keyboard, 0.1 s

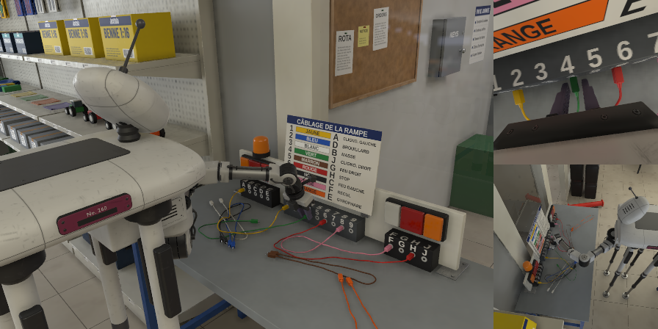R 185 753 1421, 32 90 30, 67 1 -74, 24. Base. Camera 800, -2 35 94, 100 6 0

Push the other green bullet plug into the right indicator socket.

> a3 r5 s1
